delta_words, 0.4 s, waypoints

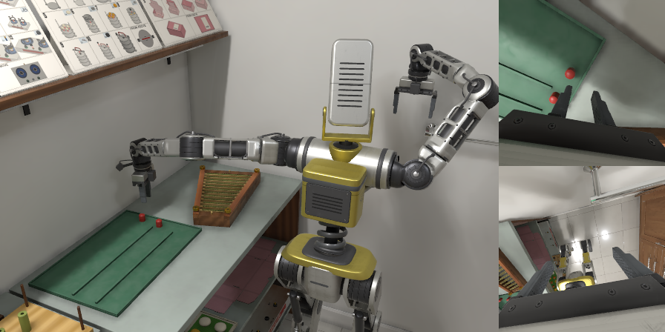R 578 526 1575, 0 100 0, 90 0 -44, 110. L -410 861 1577, 0 100 1, 16 -1 99, 37. Base. Camera 960, 0 42 91, 100 1 0

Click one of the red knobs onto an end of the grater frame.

R right 0 L left 17 down 34 near 30 cw 2
